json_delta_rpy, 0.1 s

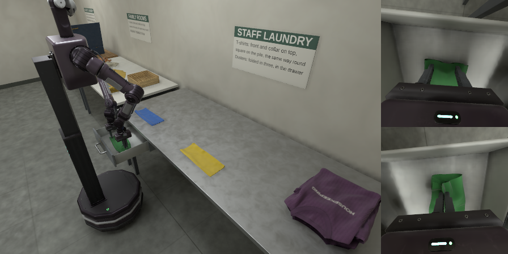R 193 -123 714, 0 -4 -100, -100 -2 0, 3. L 192 104 693, 0 0 -100, 100 1 0, 53. Base. Camera -159 -1478 1693, 49 69 -54, 80 -59 -4

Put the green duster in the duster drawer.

{"right": {"position": {"x": 0.4, "y": -1.1, "z": -2.3}, "grip": 0.04}}
